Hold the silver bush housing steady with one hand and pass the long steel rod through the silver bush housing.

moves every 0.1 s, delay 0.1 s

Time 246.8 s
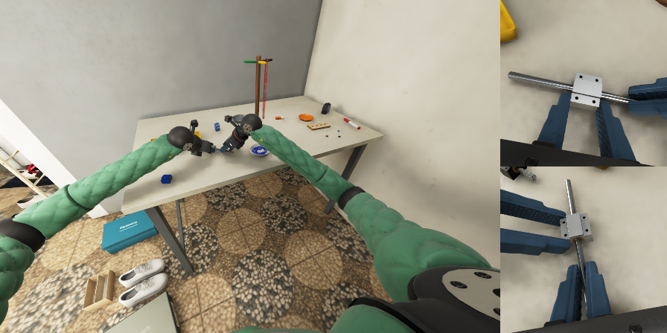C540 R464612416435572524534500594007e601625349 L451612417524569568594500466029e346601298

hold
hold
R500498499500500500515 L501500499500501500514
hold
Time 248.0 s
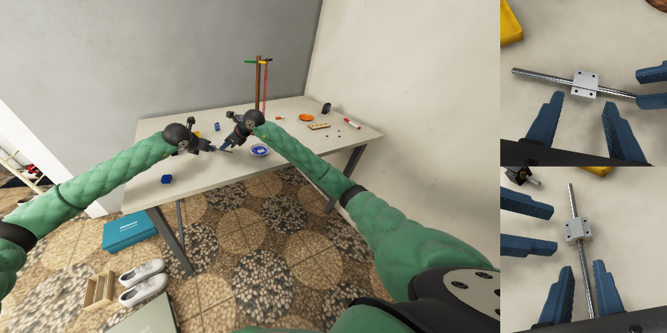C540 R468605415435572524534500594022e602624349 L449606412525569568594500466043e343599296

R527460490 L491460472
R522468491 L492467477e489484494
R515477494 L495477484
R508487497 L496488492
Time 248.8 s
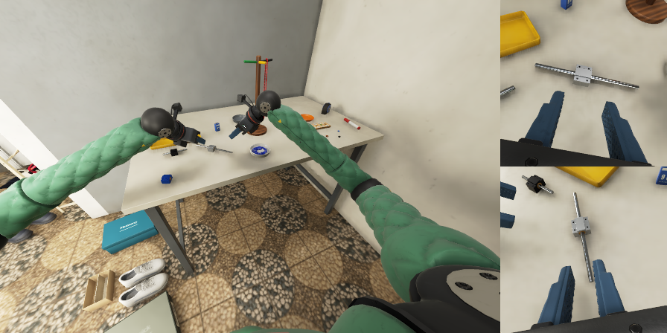C540 R479589411435572524534500594022e611616351 L445590401525569568594500466043e336590292

hold
hold
R500498498
hold
hold
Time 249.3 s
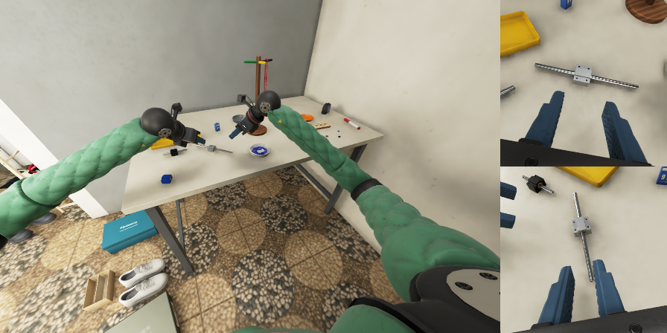C540 R479589411435572524534500594022e611616351 L445590401525569568594500466043e336590292

hold
hold
hold
hold
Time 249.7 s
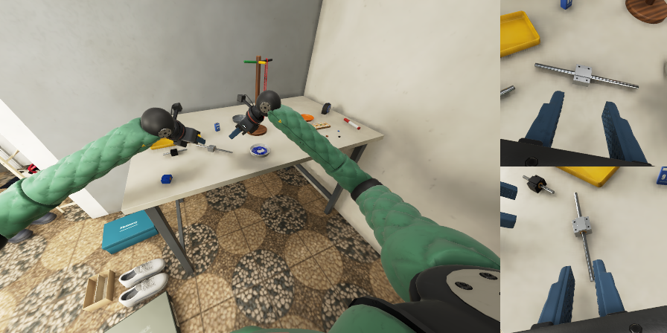C540 R479589410435572524534500594022e611615351 L445590401525569568594500466043e336590292

hold
hold
hold
hold
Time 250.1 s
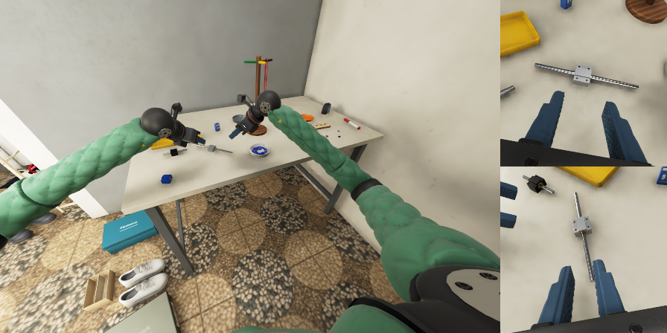C540 R479589410435572524534500594022e611615351 L445590401525569568594500466043e336590292

done
